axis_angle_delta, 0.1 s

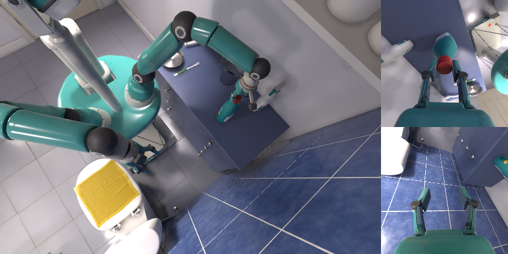R 434 -17 339, 34 22 -91, -35 93 10, 64. L 432 460 263, 1 0 -100, -51 -86 0, 34. Camera 541 18 1028, -16 23 -96, 62 78 8

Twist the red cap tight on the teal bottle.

right position: 0.1 0.1 0.0; rotation: -0.57 0.82 0.04 0.1
left position: 0.0 0.0 -0.9; rotation: -0.01 0.02 -1.00 20.0; gripper: 2.5
